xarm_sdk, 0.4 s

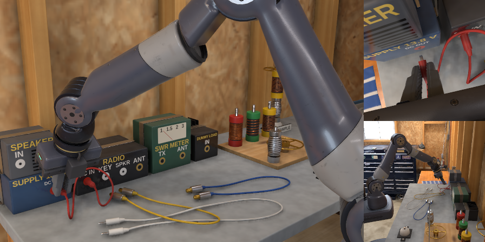R 637 54 912, 46 -16 -88, -35 -94 -1, 11. Camera 42 581 1256, 49 -83 -26, -86 -51 0
arm.set_servo_cartesian([637.1, 53.8, 911.7, -179.3, -28.9, -20.8])
arm.set_gripper_position(84)

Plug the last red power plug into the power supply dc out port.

arm.set_servo_cartesian([649.0, 49.9, 900.0, -179.3, -29.0, -20.8])
arm.set_gripper_position(0)
